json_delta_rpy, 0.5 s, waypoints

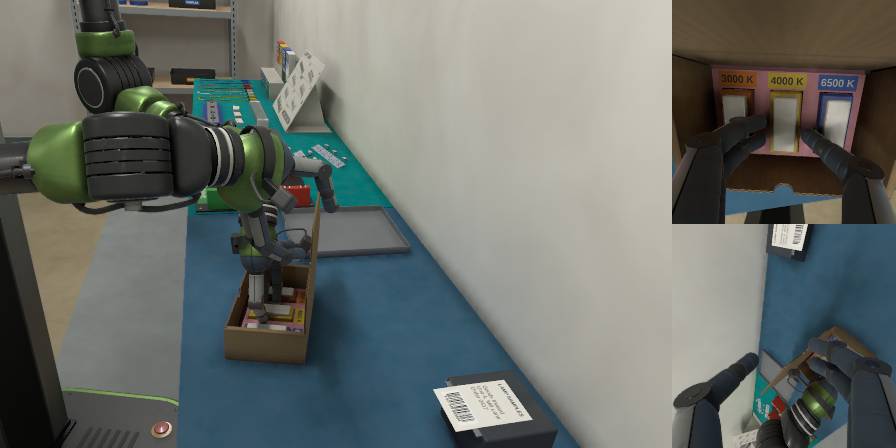R 500 -142 257, 51 43 -74, -57 -48 -67, 54, tips 0 -36 145, 12 35 146, -12 35 146. L 423 -9 36, 10 4 -99, -2 -100 -4, 38, tips 0 28 145, 12 -27 147, -12 -27 147. Base. Camera 551 -701 543, -3 89 -45, 100 7 7

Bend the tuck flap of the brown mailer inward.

{"right": {"position": {"x": -4.1, "y": 35.6, "z": -47.0}, "rotation": {"roll": -0.2, "pitch": -0.1, "yaw": 0.6}, "thumb": {"thumb_x": 0.0, "thumb_y": -0.3, "thumb_z": 0.0}, "index": {"index_x": 0.0, "index_y": 0.3, "index_z": -0.1}, "middle": {"middle_x": 0.0, "middle_y": 0.3, "middle_z": -0.1}}, "left": {"position": {"x": -2.2, "y": 7.2, "z": 77.4}, "grip": 0.44, "thumb": {"thumb_x": 0.0, "thumb_y": 9.0, "thumb_z": 0.0}, "index": {"index_x": 0.0, "index_y": -8.0, "index_z": 0.0}, "middle": {"middle_x": 0.0, "middle_y": -8.0, "middle_z": 0.0}}, "base": {"forward": 0.2, "left": -0.4, "turn_left": 0.0}}
